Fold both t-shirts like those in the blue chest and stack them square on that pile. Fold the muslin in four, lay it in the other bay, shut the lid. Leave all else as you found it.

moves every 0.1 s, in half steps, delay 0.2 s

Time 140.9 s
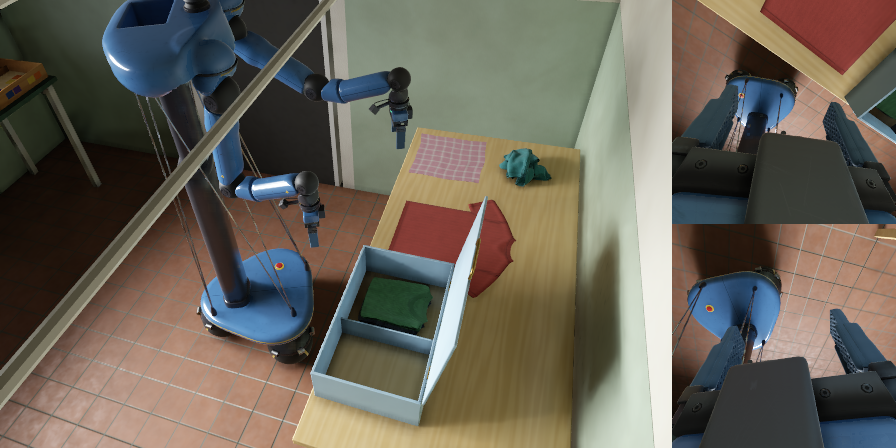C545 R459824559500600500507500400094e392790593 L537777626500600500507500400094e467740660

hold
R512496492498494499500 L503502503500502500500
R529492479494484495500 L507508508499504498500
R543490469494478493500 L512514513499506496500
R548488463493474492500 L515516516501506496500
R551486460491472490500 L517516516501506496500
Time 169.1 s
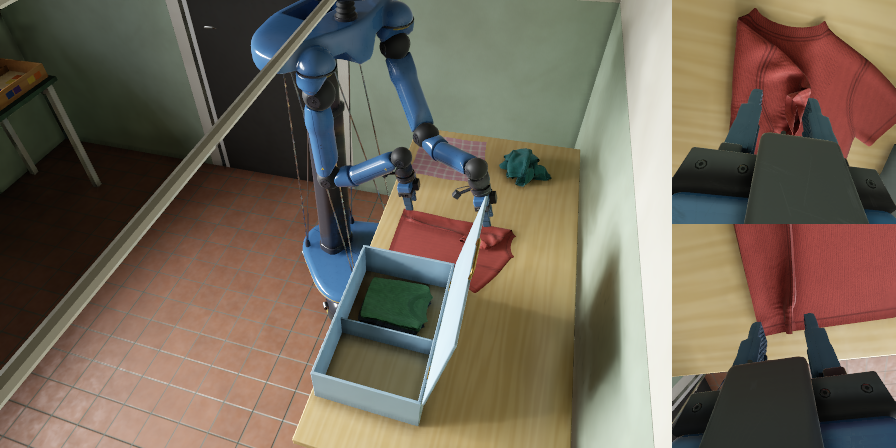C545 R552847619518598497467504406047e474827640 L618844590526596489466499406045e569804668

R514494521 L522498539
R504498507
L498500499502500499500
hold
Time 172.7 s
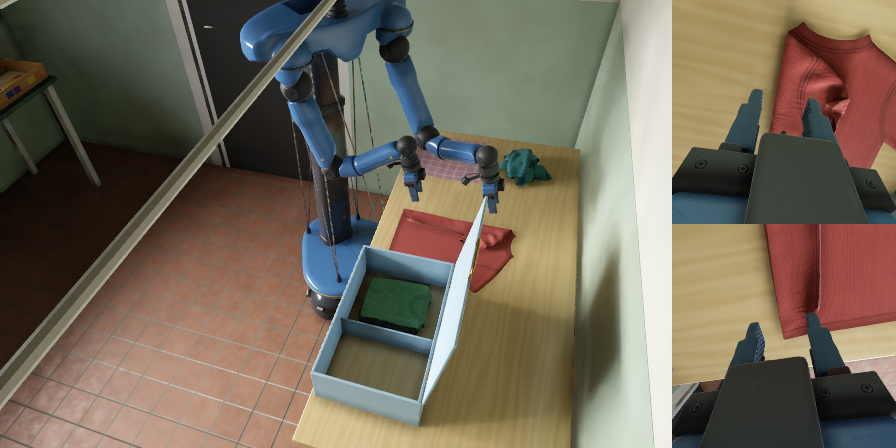C545 R556846626519598493466500406048e476823650 L625843601523597492467500406045e570809670

R519500509500494500500 L523500522500494500500 B496500486
R517500508499494498500 L520498519500494500500 B497500488
R512498505 L517498516 B497501490
R510498505500498500500 L512500511500498500500 B498500492
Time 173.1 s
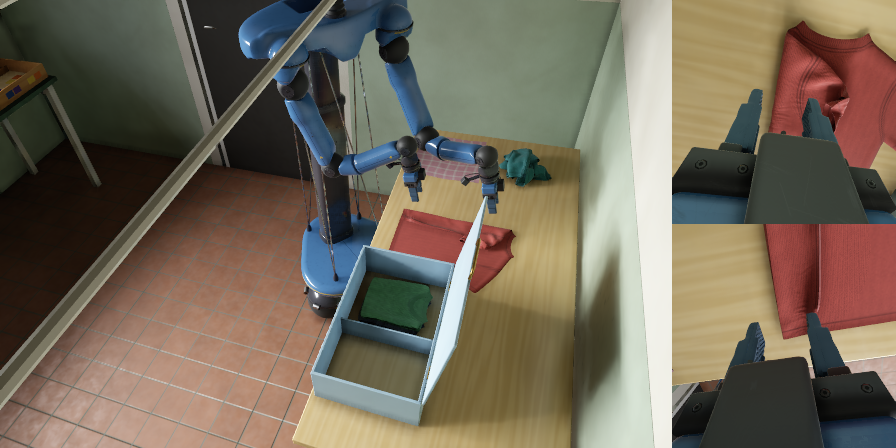C545 R556845626519598493467500406048e476822651 L625843601522597492467500406045e569810670

R507500504 L509500508500498500500 B498500494
R504500501500498500500 L506500505 B499500496
L503500503
hold
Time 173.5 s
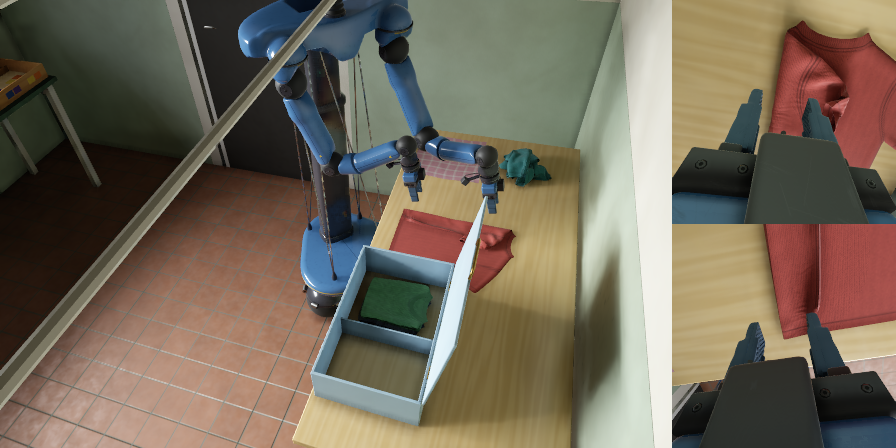C545 R556845626519598493466499406048e476821653 L625843601522597492467500406045e569810670

hold
hold
R496516501501500504500 L509516495
R493534504500500508496 L520534490499500502500
R493544504501500510500 L524544489497500503500
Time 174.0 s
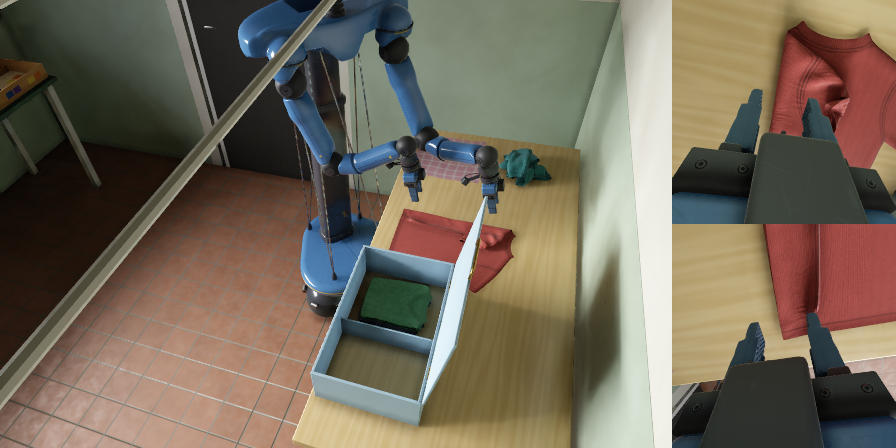C545 R556845626519598493467500406048e476821653 L625843601522597492466500406045e569810670

R493548504501500512493 L523548487497500503495
R492550502500500513500 L519554488497500503500
R492550502500500513500 L516554491497500503500
R495550504501500512500 L511554495
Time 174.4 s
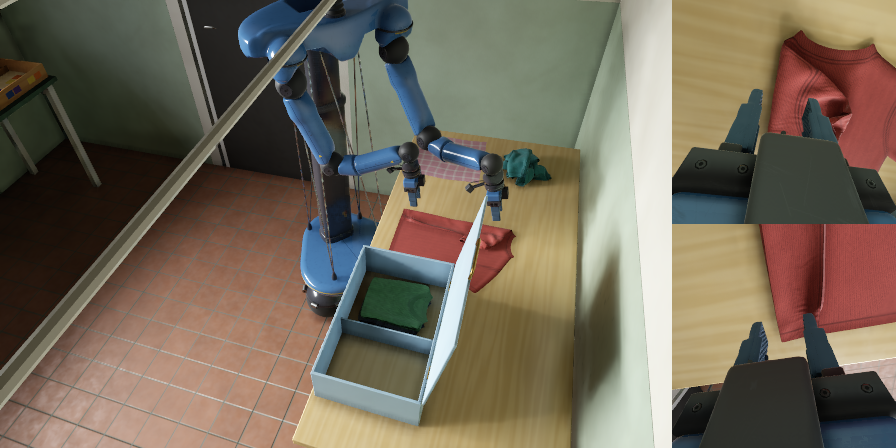C545 R555855626512599494467498406041e476821653 L629852599520597491467498406045e572808669

R497548503501500510500 L507552496497502503500
R498544501500500506500 L502548499
R498536501 L500540500
R498520501 L500524500
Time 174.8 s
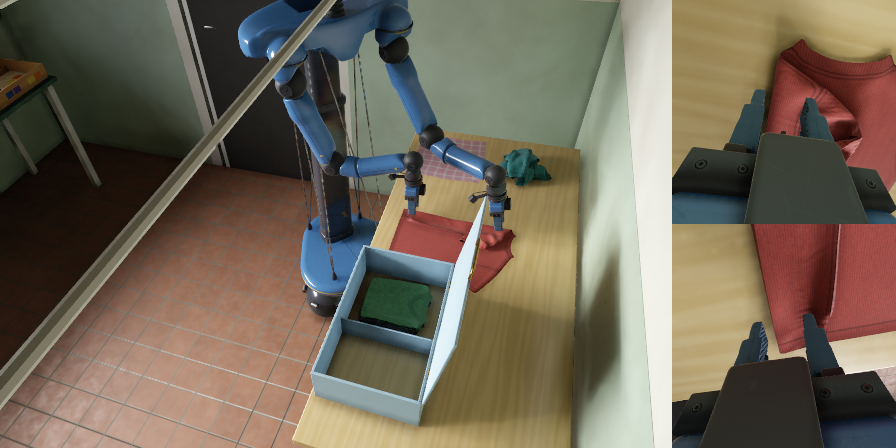C545 R554866627503600494467495406041e477821653 L632865597518598489466495406040e574807668

R498506501
hold
hold
R500504500502500499493 L498504501502500499493
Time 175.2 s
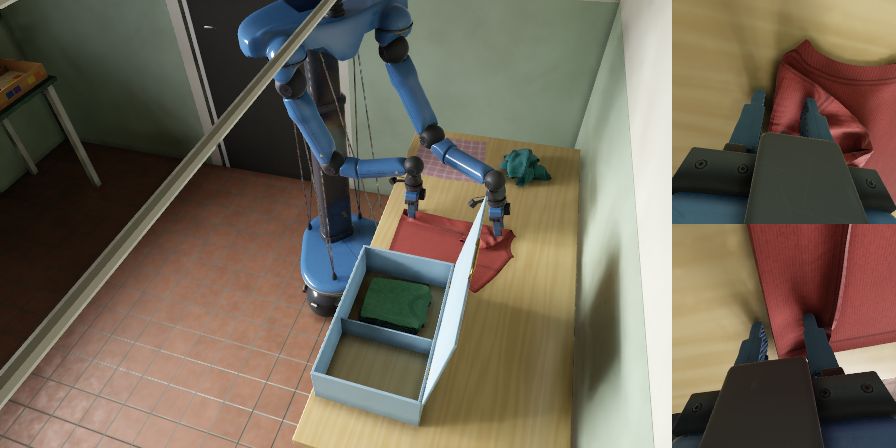C545 R553870627502600493467494406041e477821653 L632870597518598488466494406040e574807668

hold
hold
hold
L501504502
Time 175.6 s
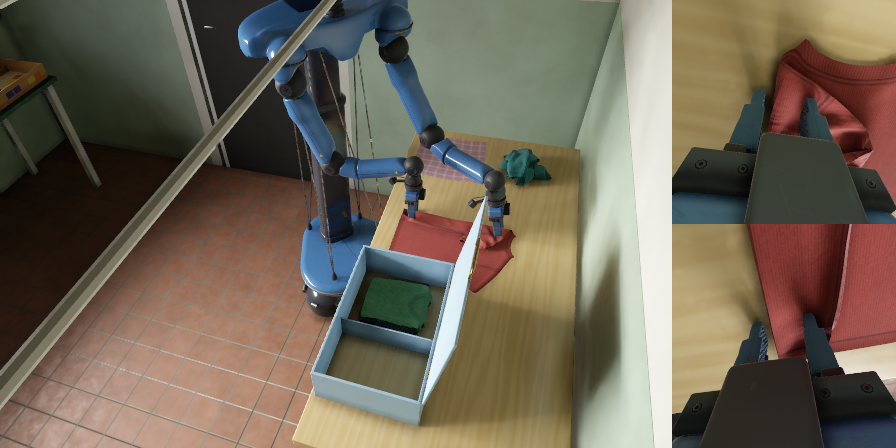C545 R554870627502600494467495406041e476821653 L632870597518598488466495406040e574807668

hold
R501504502500500500493 L501506502500500500493
hold
hold
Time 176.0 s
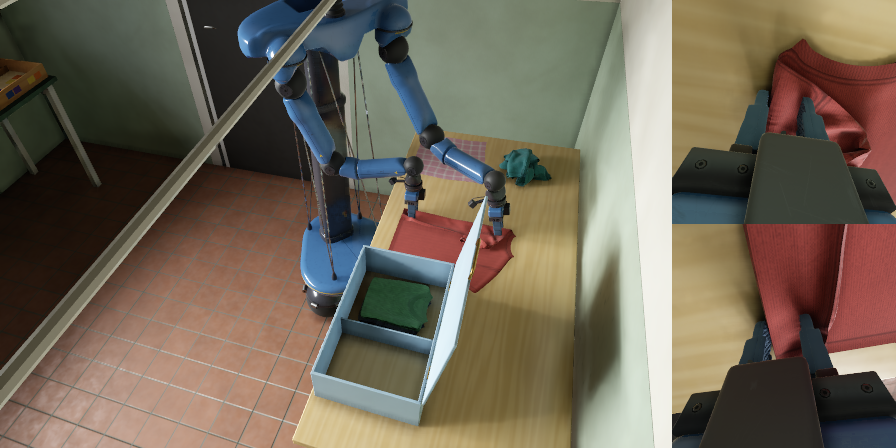C545 R553870627502600494467495406034e476821653 L632870597518598488466495406034e574807668

hold
R500504500502500501492 L501506504502498501492
hold
L501506504502500499500
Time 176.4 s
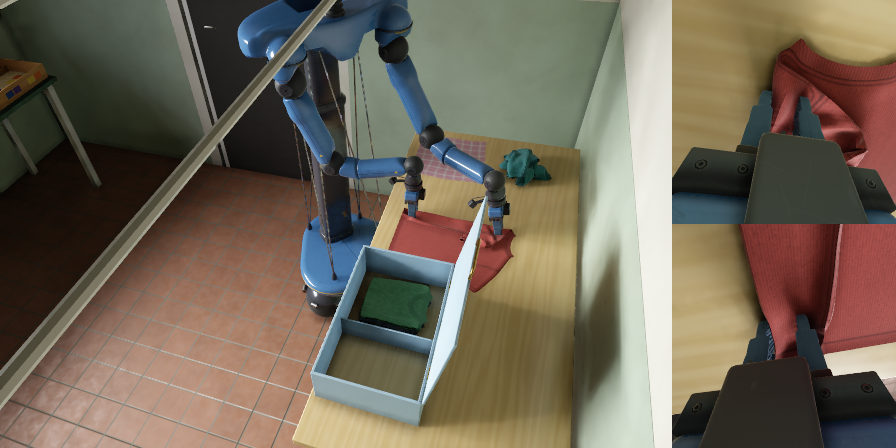C545 R553870627502600493467494406027e476821653 L632870597518597487466494406027e574807668

hold
R501506502502500499492 L499506502502500499493
hold
L501506504
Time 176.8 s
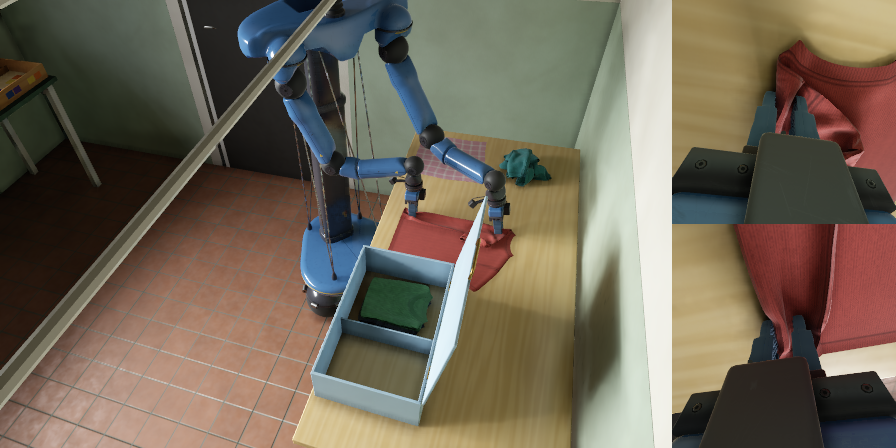C545 R553870627501600493467494406020e477821653 L632870597518598487466494406019e574807668

hold
R499506502500500500495 L501506504502500501495
hold
L501506502
R500506500
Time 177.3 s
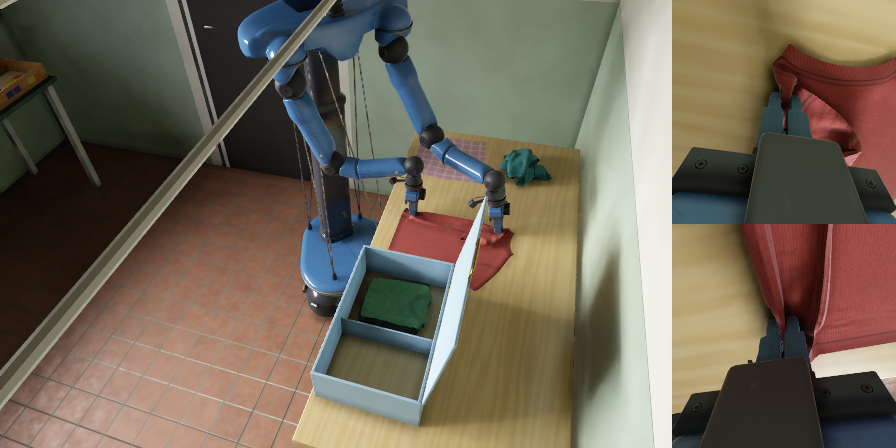C545 R553870627502600493467494406008e477821653 L632870597518598488466494406008e574807668

hold
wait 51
R500492506503500495500 L502494508499500498500
R501478510503500491500 L504480513499500496500
R503468512503500489500 L506466513498500494500
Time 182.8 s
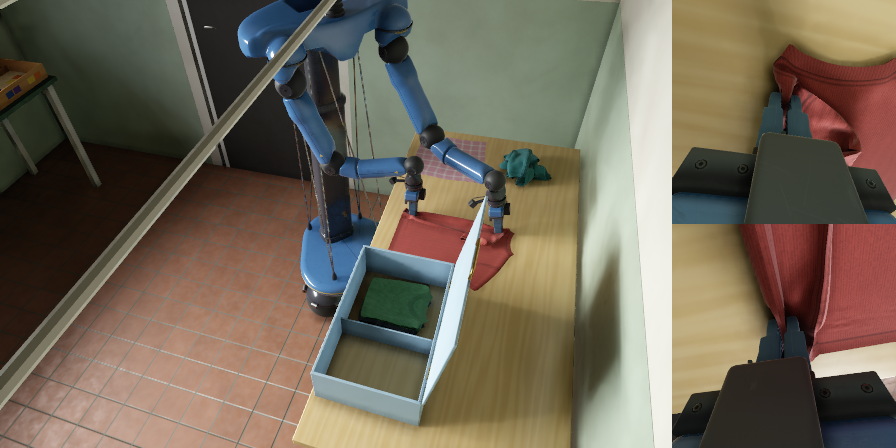C545 R554870627502600494467495406007e477821653 L632869597518598488466494406008e574807668

R504462513502498487495 L506460515498500494500
R503458516504498486500 L505458515498500494500
R502456514504500486500 L505458515498500494500
R503454512502500487500 L506456513496500495500
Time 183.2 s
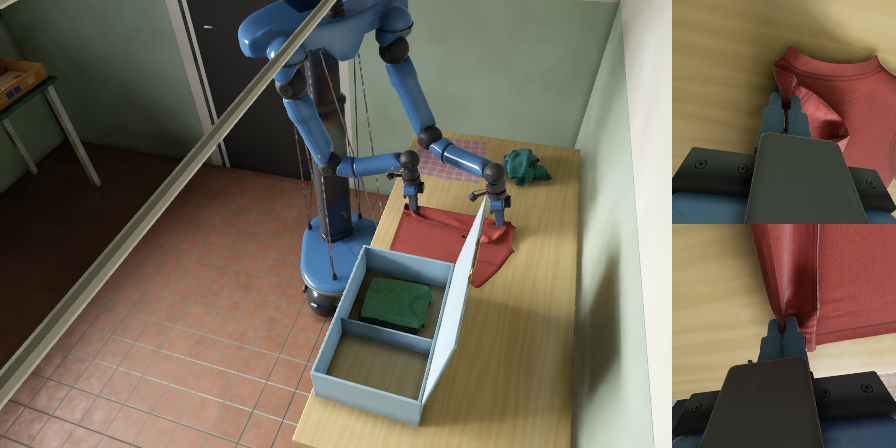C545 R554863630512599496467500406006e473822654 L634862600522597486466494406007e573810671

R503454512500500487500 L506454513496500495500
R504454513500500487500 L504454513496500493500
R501452512500500487500 L505452511494500493500
R501454510500500487500 L505454511494500493500
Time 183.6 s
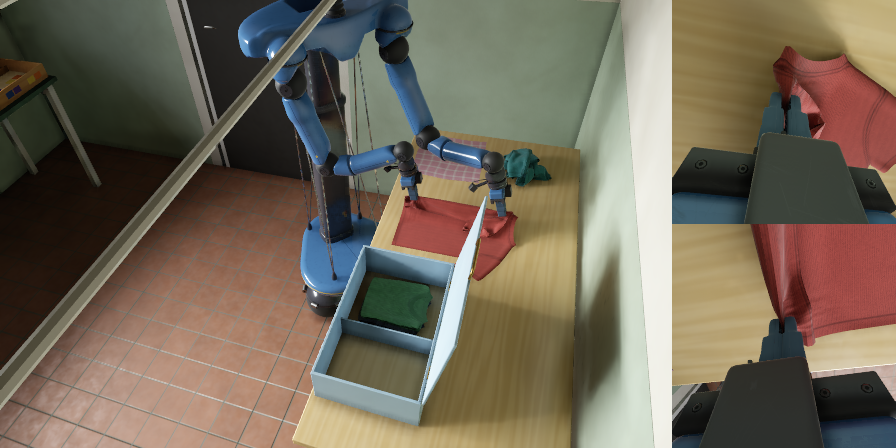C545 R555853632522598497467505406004e471823655 L635852603526595484466493406007e571812674

R501456510500500487500 L505456511496500493500
R500458508499500490500 L505458509496500495500
R502460508499500490500 L504460507496500495500
R502462508502500491500 L504464507496500495500
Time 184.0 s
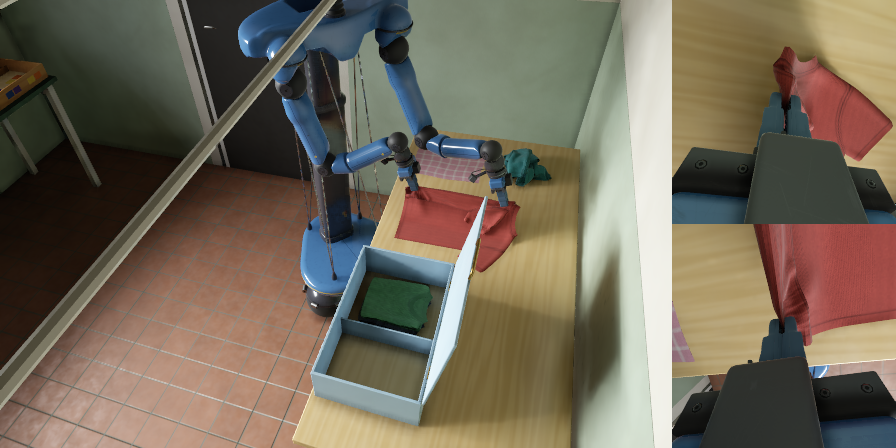C545 R555841635532595497468508406004e469824656 L636841606531593479465491407007e570813676

R502468506502500491500 L502468508497500497500
R501480502 L501480504498500499500
hold
hold
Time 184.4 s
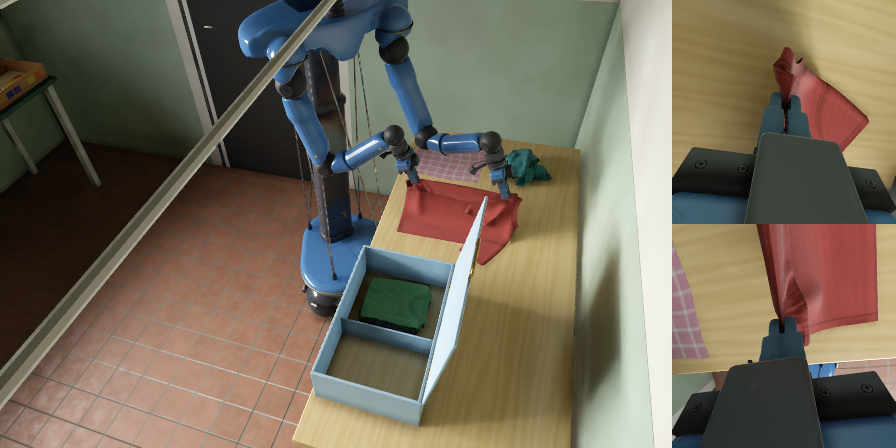C545 R556835636537593497468510406004e469824656 L636835607533592477465490407007e571813677

hold
hold
L500500500499500498500
hold
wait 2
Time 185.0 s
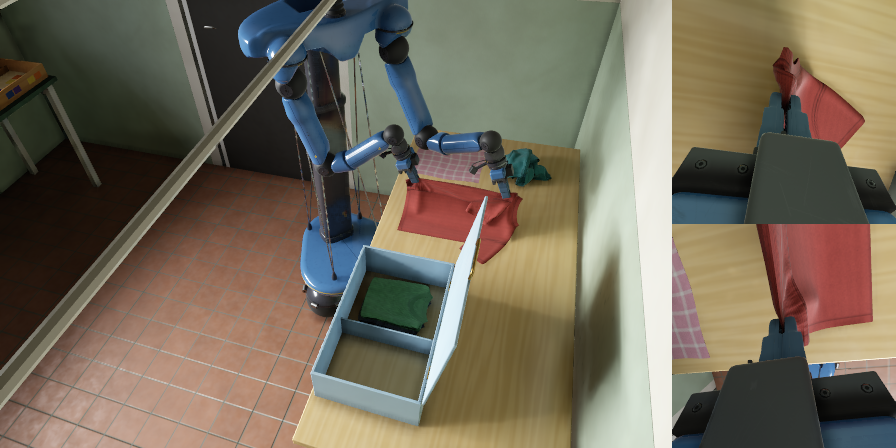C545 R556835636537593497468510406004e469823656 L637834607533591477465489407007e570813677

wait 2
R497498497 L499498498
R493496483 L495496485499500498500
R489494470501498498500 L489494470497500497500
R487494462 L487494462497500497500
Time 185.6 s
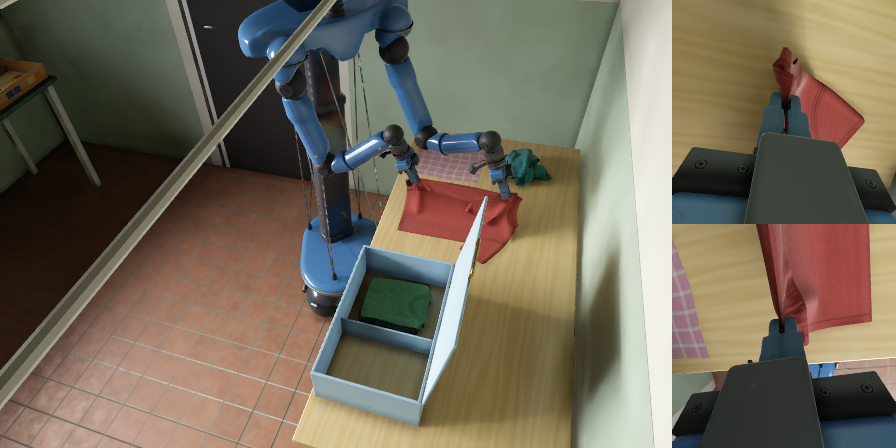C545 R556834635537593497468510406004e469823656 L636834606534591477465490407007e570813677

R484496461501500498500 L486494460497500497500
R486496458503500497500 L486496460496500495500
R486498458 L486496460496500495500
R486498458504500499500 L486498458496500495500
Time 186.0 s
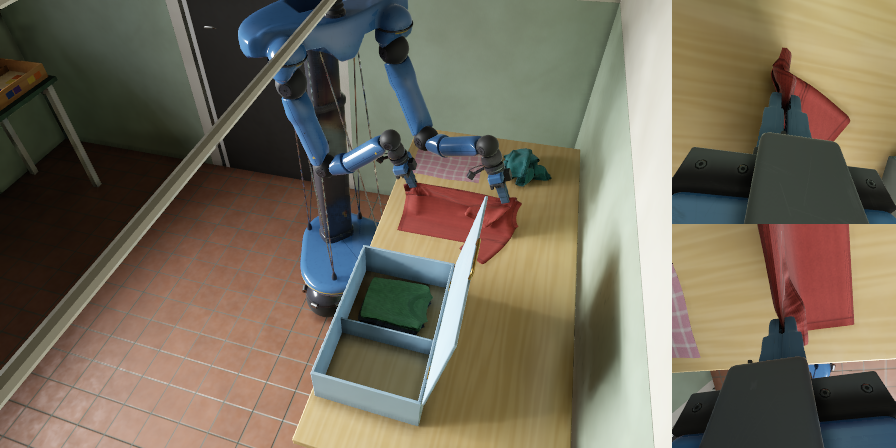C545 R553833627539592499469512406004e468824654 L633833598536590475464488407007e570812673

R486502458504500499500 L486500458
R486510458504498501500 L486508460499500496500
R484516459507498502500 L486516458
R484526459507498504500 L486526460498500499500
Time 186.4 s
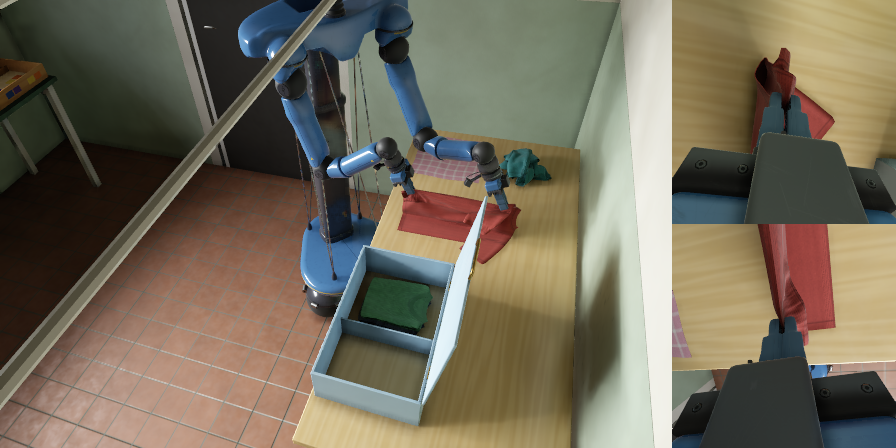C545 R550834617540592502470515406004e468823650 L630833589539588473464488407007e568810669

R486534458507498504500 L486532460498500499500
R486540460507498504500 L486538460
R486542460507500504500 L486540460498500499500
R486540460507500504500 L487540462497500497500
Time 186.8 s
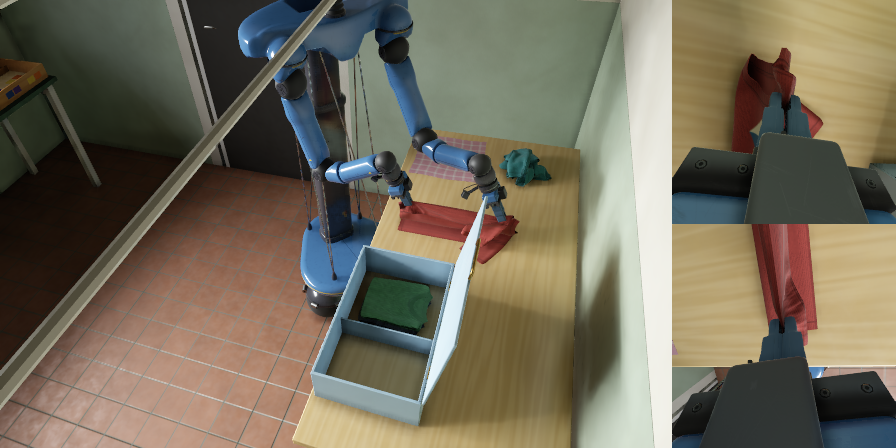C545 R546840608538592508471520406004e467823646 L627840580540587473464487408007e567808665

R486538460509498503500 L487536462
R485534463512498505500 L487532462497500497500
R485532463512498507500 L487532462497500497500
R485532465512496507500 L487530462497500497500
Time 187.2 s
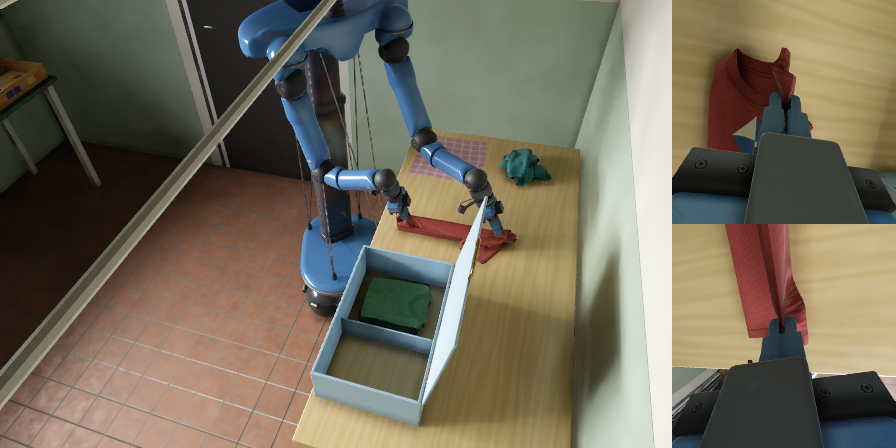C545 R543849599535593515471526408004e468822642 L624848571541586472464487408007e566805661

R487530464512496505500 L488528466497500497500
R488528466512498505500 L488528466
R489528470512498505500 L488528468499500496500
R489528470510498505500 L489526470497500497500
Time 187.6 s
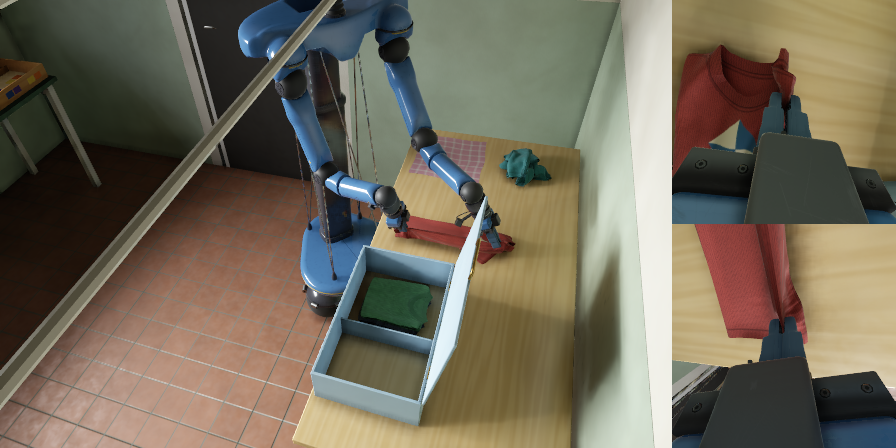C545 R540857591530592525472534410004e470819636 L621856563544585470464486408007e565801655

R490526472510498505500 L490526472497500497500
R490522474510498505500 L492522473
R491520478509498503500 L491520476498500499500
R494512487 L494510487
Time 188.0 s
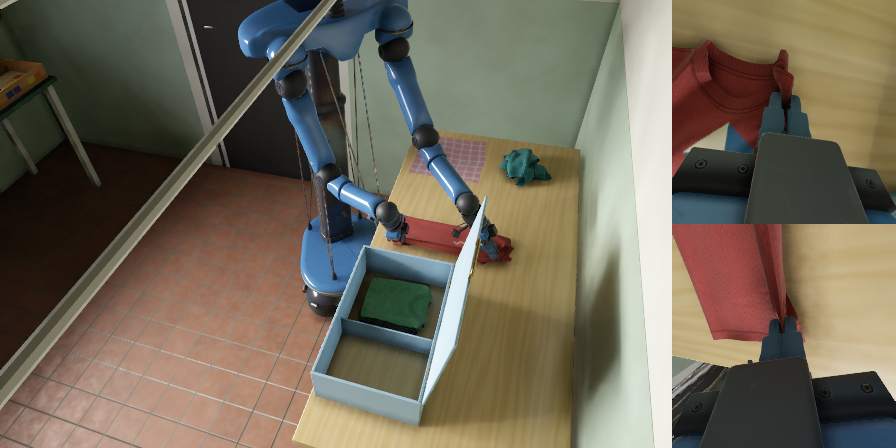C545 R538863585526591533472540413004e473816629 L619862556546583469464486408007e565794648

L499502496499502498500
L500498500
R501498502
hold
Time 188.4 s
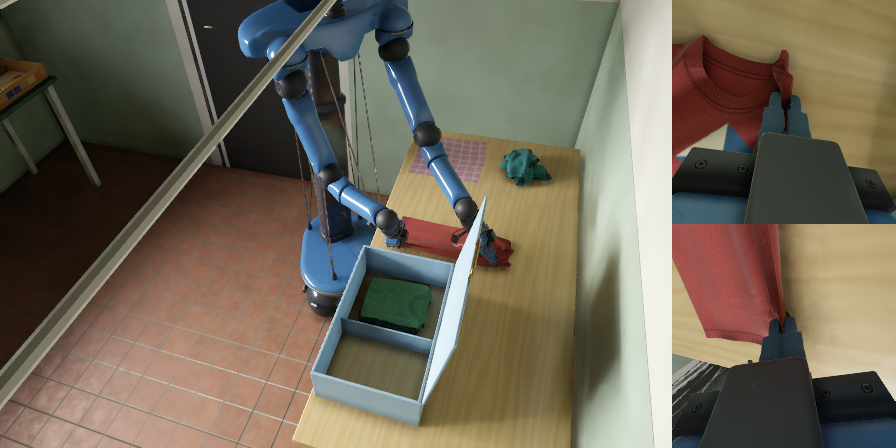C545 R537865582525590536472542414004e474813625 L618864554546583468463486408007e565788643

hold
R499502496 L499502498
R498504492500500500513 L499504498500500500510
R496506493 L498506499
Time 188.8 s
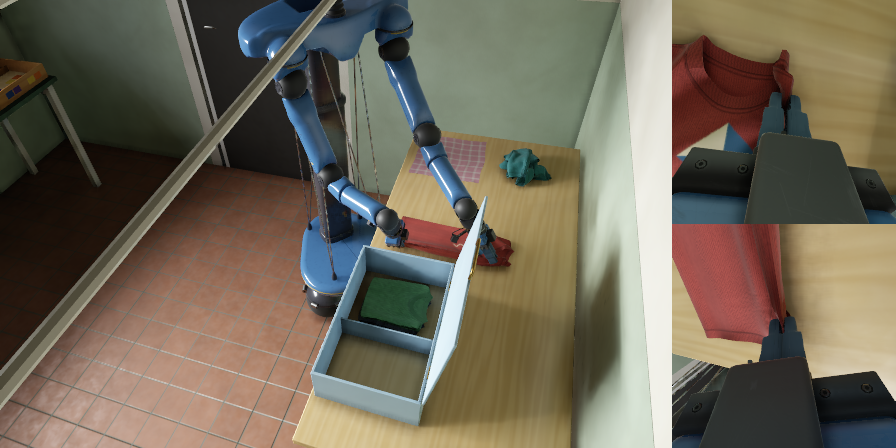C545 R537865582525590536472542414004e474813625 L618864554546583468463486408007e565788643

R496506493500500500526 L498506501500500500523
R496506493 L499504498
R498504492500500500520 L499504498500498500513e508458477
R499502496 Le505468482
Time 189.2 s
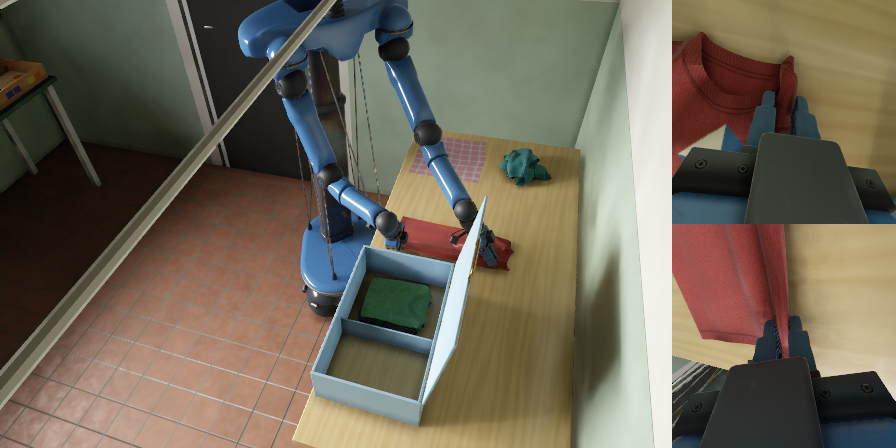C545 R536866580525590536472542414021e474813624 L617865553546583468463485408028e566785642

R499498498500500500504 L500498500500500500504
R498482501496500499500 L500486500e494536521
R499466498491502498500 L498470501501500502500e487560535
R499462498489502497505 L495464506503500503505
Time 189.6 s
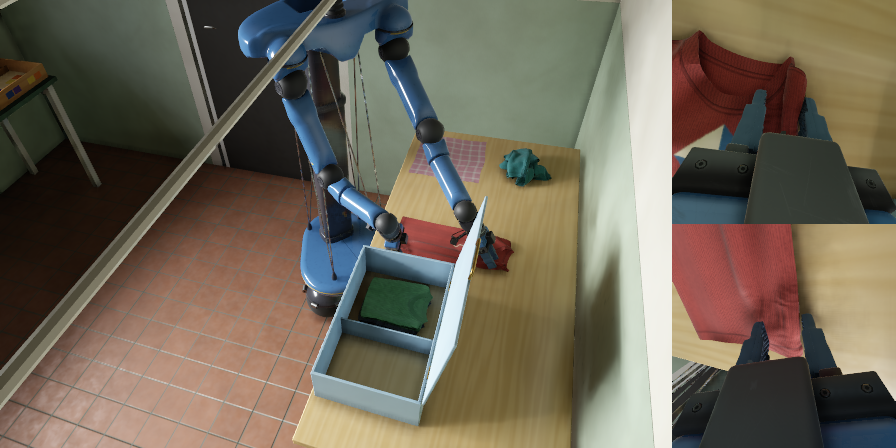C545 R536866579525590536472542414038e474813623 L618865553546583468463486408038e567780638

R499454498486502496500 L493454504503502503500
R497444497482500497503 L490446503503504503500
R495442497478496496500 L483442507505510503500
R494444502474492497503 L478442511509518502506
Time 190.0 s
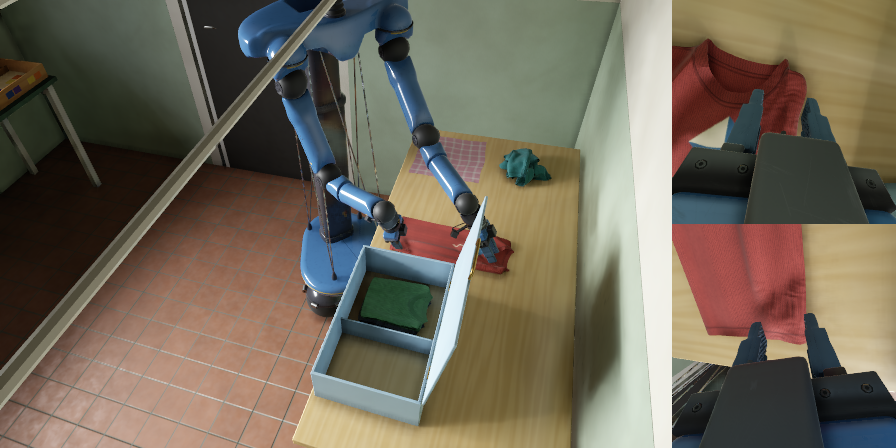C545 R536857579528592526472534410046e473815626 L616856554544584469463486408043e564790645

R493446504472490498500 L469444515511522501500
R493448506472490498503 L462446520511522501500
R492452509474490497500 L455450526511522503500
R492456509474490497500 L448452530511522503505
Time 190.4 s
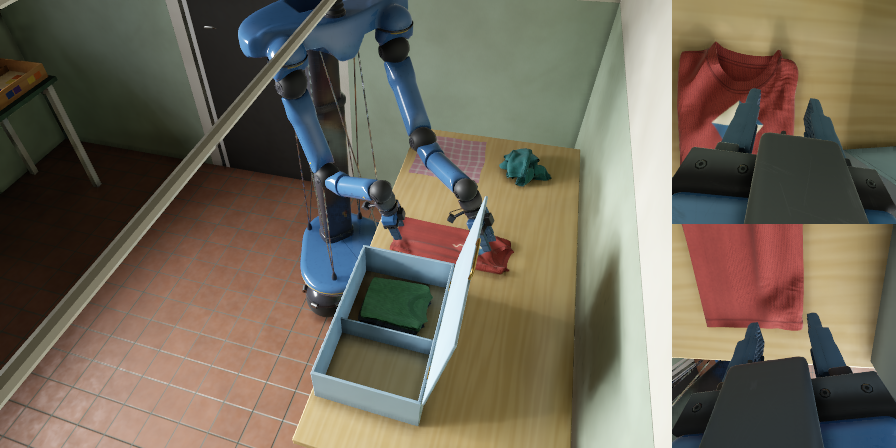C545 R535844579529595509478515404052e471817631 L610844556539587469450492414049e562796649

R491464511474490497500 L444458531509520502500
R491468513476490497505 L441466532509518502500
R491476513479492498500 L443472533509518502500
R492482515480494497500 L446476530509516502500
